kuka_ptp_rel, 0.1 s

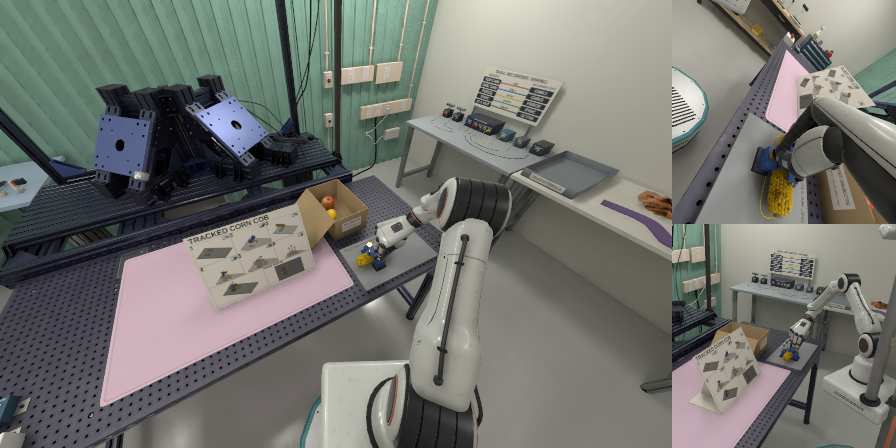R joints 21 46 87 -114 -91 57, 593 -56 90, 10 15 -98, -30 95 12, 0, tips 18 61 175, 24 73 178, 9 64 89, -14 61 80, -31 59 72. Torso joints 579. Base. Camera 19 153 849, 71 -2 -70, -3 -100 0

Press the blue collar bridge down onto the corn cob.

PTP_REL {A1 0.30, A2 -0.46, A3 1.09, A4 0.45, A5 1.45, A6 -0.09}
